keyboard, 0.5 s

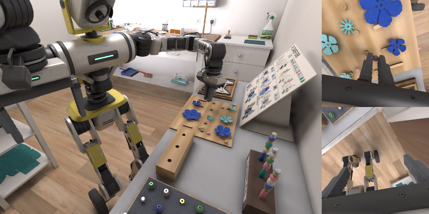R -227 220 272, 0 100 0, -73 0 -68, 110. L 214 389 655, 0 100 0, -48 0 88, 12. Base. Camera 457, 0 56 83, 100 0 0

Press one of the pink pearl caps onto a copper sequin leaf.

L> d51 r2 w100 e9 x11
